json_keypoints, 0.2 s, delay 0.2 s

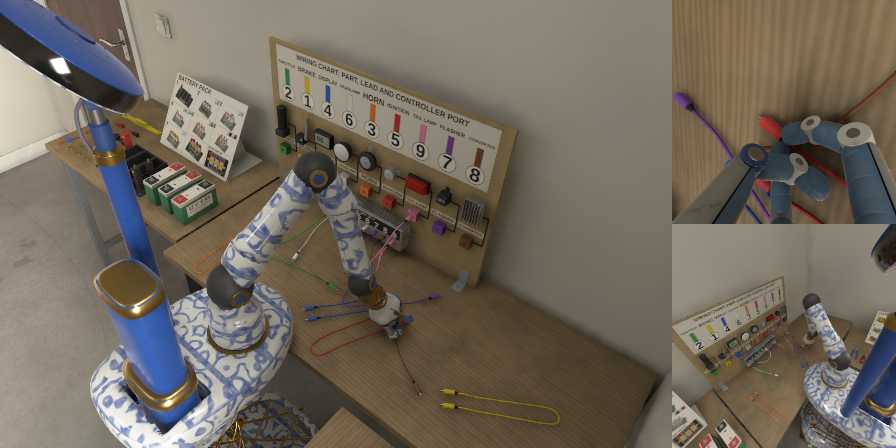R 423 -255 11, 42 -24 -87, -76 42 -49, 17, tips 0 29 102, 10 0 134, -10 1 135. Base. Camera -415 -755 1236, 56 50 -66, 67 -74 1
{"arm": {"points": [371.6, -225.8, 115.9, 436.7, -262.4, 20.1, 408.5, -246.8, 2.1], "thumb": [0.0, 28.6, 102.3], "index": [10.3, 0.5, 134.3], "middle": [-10.3, 1.4, 134.6]}, "base": [0.0, 0.0, 0.000]}

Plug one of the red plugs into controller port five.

{"arm": {"points": [372.8, -224.4, 134.3, 433.9, -258.1, 35.2, 408.1, -243.6, 20.0], "thumb": [0.0, 3.2, 122.6], "index": [17.8, 8.4, 133.2], "middle": [-17.8, 8.4, 133.6]}, "base": [0.2, 0.0, 0.000]}
